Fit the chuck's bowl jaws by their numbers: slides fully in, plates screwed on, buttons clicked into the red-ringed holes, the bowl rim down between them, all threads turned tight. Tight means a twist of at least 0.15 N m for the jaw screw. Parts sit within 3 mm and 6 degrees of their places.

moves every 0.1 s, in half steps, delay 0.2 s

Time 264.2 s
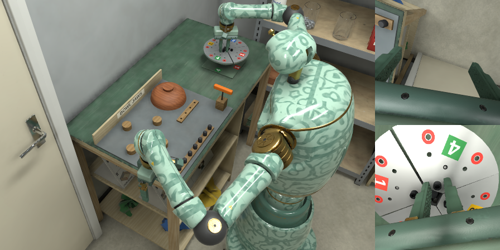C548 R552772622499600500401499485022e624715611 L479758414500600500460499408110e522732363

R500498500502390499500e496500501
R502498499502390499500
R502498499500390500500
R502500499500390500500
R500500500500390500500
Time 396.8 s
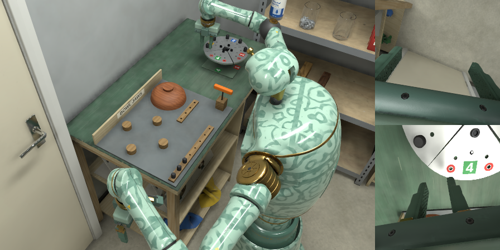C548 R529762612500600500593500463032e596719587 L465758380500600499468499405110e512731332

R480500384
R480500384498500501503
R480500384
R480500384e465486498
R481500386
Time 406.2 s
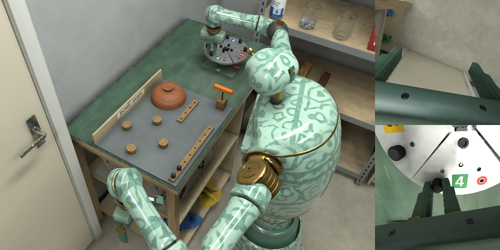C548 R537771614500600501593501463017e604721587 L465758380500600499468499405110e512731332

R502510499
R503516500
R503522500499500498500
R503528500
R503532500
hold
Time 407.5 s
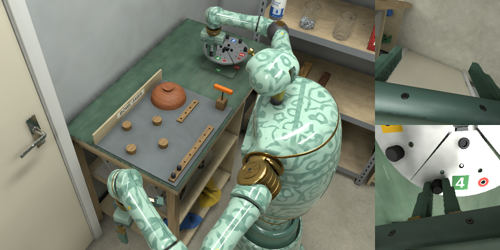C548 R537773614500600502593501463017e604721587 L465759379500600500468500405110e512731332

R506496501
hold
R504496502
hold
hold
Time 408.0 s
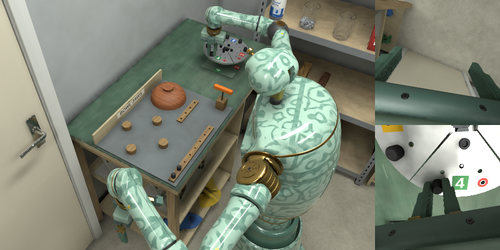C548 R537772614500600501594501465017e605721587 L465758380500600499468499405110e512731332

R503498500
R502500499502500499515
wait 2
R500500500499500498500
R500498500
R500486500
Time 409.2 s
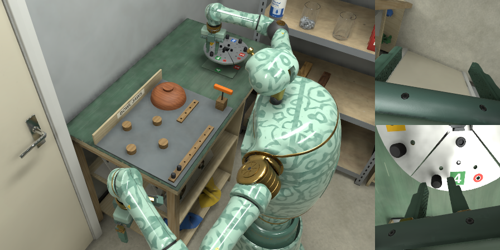C548 R537767612500600501594500465032e604720587 L465758380500600499468499405110e512731332

R474496387e491490502
R473500385
R472500384
R472502384
R472500384
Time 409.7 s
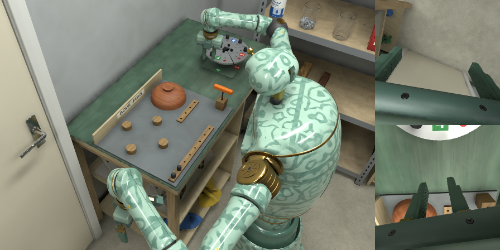C548 R531762588500600502594500465032e602718587 L465758380500600499468499405110e512731332

R472500384498500501503
R472500384
R472500384
R472500384
R472500384e413476479
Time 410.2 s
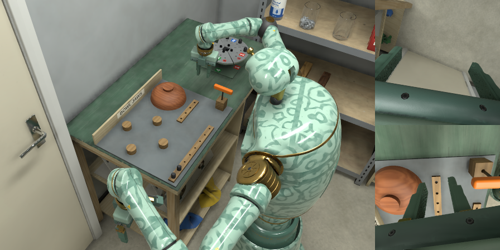C548 R523762556500600502594501465035e585715586 L465758380500600499468499405110e512731332

R473500385
R473500385
R472506384
R472510384
R472516384
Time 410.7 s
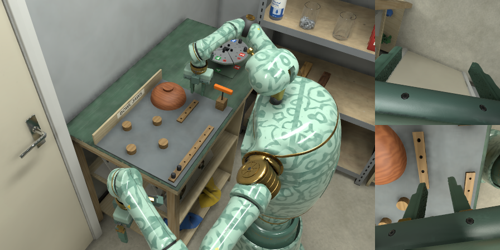C548 R517762529500600502594500465035e566710580 L465758380500600499468499405110e512731332

R471520386
R473526388
R473530388
R473532388
R473534388
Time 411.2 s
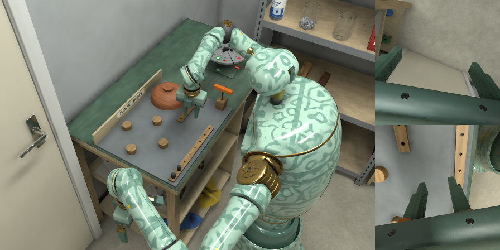C548 R509767497501600501594500465035e538708559 L465758380500600499468499405110e512731332

R473536388497500503500
R472536391e448532405
R475532397e458534408
R477528405
R483522429
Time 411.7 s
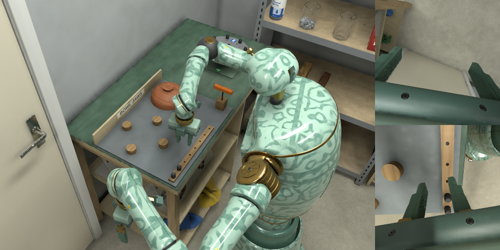C548 R503775471501600501594500465035e525713539 L465759380500600499468499405110e512731332

R489514455
R493506479
hold
hold
hold
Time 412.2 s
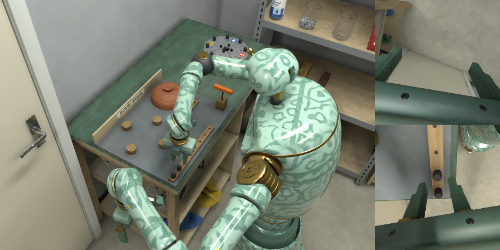C548 R500780455500600500594500465035e520717524 L465759380500600499468499405110e512731332

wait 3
R501510502
R501522502
R500536500
R502544499
R502540499
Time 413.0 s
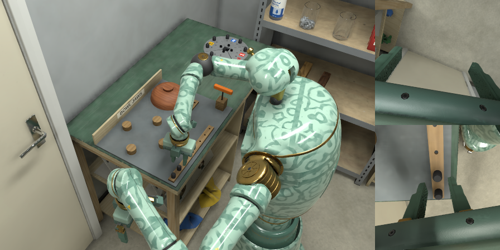C548 R499783455500600500594500465035e520720524 L465758380500600500468499405110e512731332

R501530502
R501514502
hold
hold
R500500500500500500465
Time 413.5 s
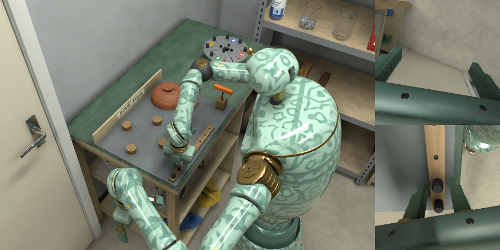C548 R499791455500600500594500465035e520725523 L465759380500600500468499405110e512731332

hold
hold
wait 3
R503486500
R504472505
R510456528
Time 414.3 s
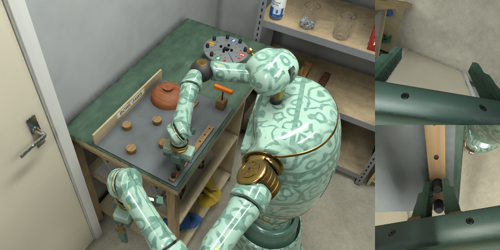C548 R499791455500600500594500465017e520725523 L465759380500600500468499405110e512731332

R520448553
R529444577
R534444589
R536444594
R535444596e551466587
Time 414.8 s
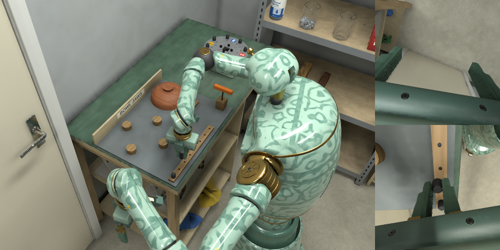C548 R503781465499600500594500465017e523716534 L465759380500600500468500405110e512731332

R535444596
R536446597
R536448597
R537452599
R538458600
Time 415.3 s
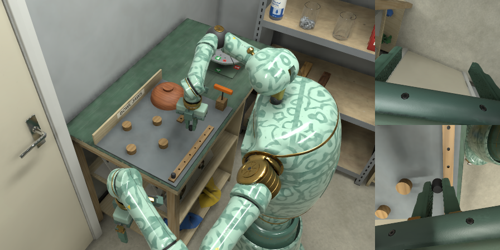C548 R512765492499600499594501465017e541705561 L465759380500600500468500405110e512731332

R540466602
R541476606
R540482609
R540490609
R540496609503500497500
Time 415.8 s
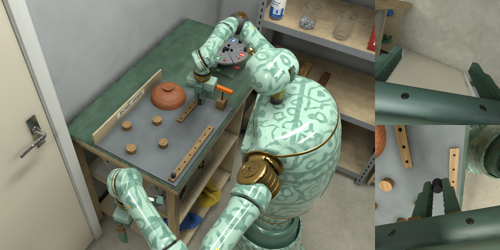C548 R522756518499600500594501465017e566705579 L465759380500600500468500405110e512731332

R542500608
R540500609
R540500609
R540502609
R540504609
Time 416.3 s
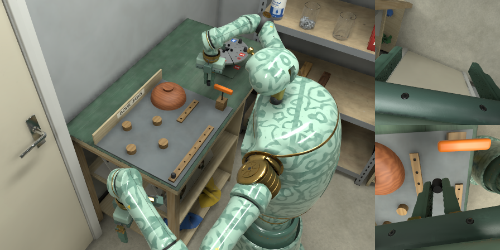C548 R531756543500600500594500465017e588710586 L465758380500600500468500405110e512731332

R540506609
R540510609
R540516609
R542520608
R541522606
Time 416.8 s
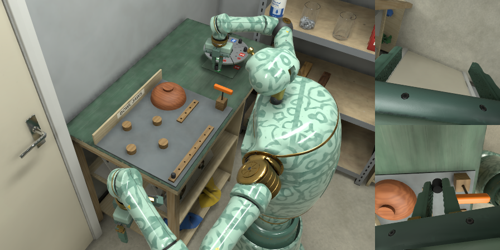C548 R540757571500600500594500465017e609717586 L465758380500600500468500405110e512731332

R538522600
R534522589
R525516565
R517510543
R508504522
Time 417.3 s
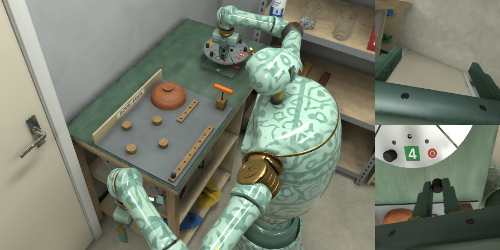C548 R550762597500600500594500465017e620721584 L465758380500600500468499405110e512731332

hold
hold
R502500499
hold
hold
hold
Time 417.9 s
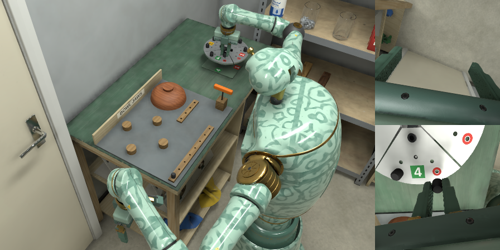C548 R552764602500600501594500465017e621721584 L465758380500600499468499405110e512731332

hold
R502510506
R503520510
R505528509
R505528506
R503524503
R501516502
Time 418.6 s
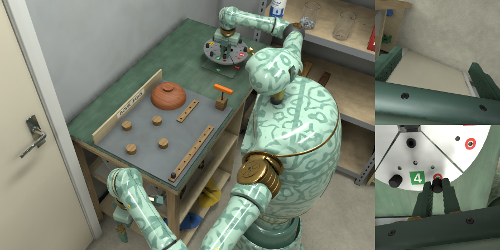C548 R552768604500600501594500465017e621721584 L465758380500600499468499405110e512731332

R500508500
R502502499
hold
hold
R500504500
R500510500
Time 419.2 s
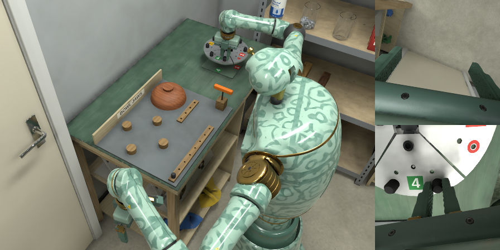C548 R553771604500600501594500465017e622721583 L465758380500600499468499405110e512731332

R500516500
R501522502
R501528502
R501532502
R501530502
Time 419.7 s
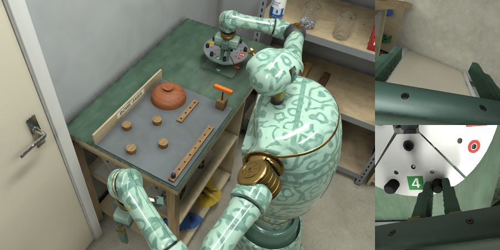C548 R552772604499600502594501465017e622721583 L465759379500600500468500405110e512731332

R501526502
hold
hold
R503512503499498498500
R504504505499496498500
R502500506499496498500
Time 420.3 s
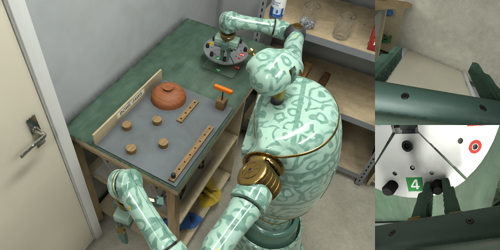C548 R552773604500600502594501465017e622722583 L465759379500600500468500405110e512731332

R502498506
R502496506
hold
hold
hold
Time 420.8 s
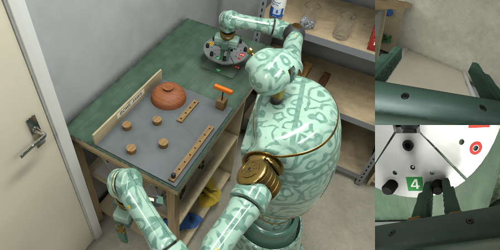C548 R552772604500600500594500467017e621722583 L465758379500600500468499405110e512731332

R503498503
R503500503503500500515
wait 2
R500500500502500499500
R500498500
R502486499
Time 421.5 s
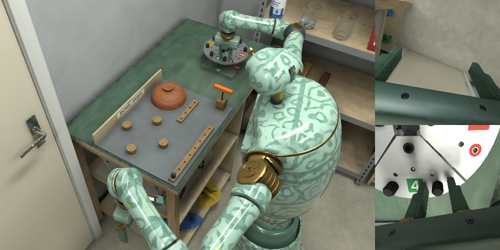C548 R553773605500600501594500467032e622721583 L465758380500600499468499405110e512731332

R499472496
R491454476
R482444453
R473444426
R466452409
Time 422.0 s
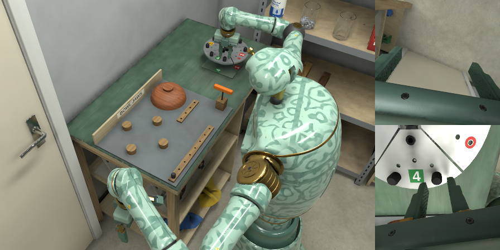C548 R552766602500600501594500467032e621721584 L465758380500600499468499405110e512731332

R462466400
R461478395
R458490392
R460496391e441480510 Le498500501
R460498391
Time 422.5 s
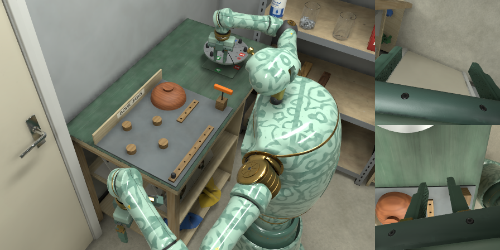C548 R543756578500600502594500467032e613719586 L465758380500600499468499405110e512731332

R460498391498500501503
R460500391
R460500391
R460500391
R458500389
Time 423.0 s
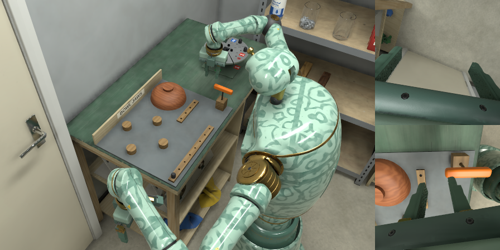C548 R532756550500600502594500467035e595713587 L465758380500600499468499405110e512731332

R458500389
R460502391
R460504391
R460506391
R460512391
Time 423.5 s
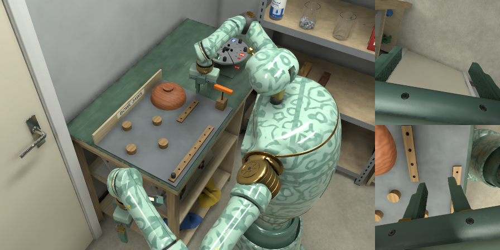C548 R522756522501600502594500467035e567707580 L465758380500600499468499405110e512731332

R460518391
R461526392
R461532395
R461538395497500503500
R462540397
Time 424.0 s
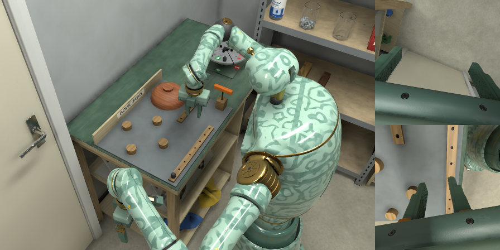C548 R512760494501600501594499467035e542704562 L465758380500600499468499405110e512731332

R463542398
R462544400
R460544398
R462542400
R465540404
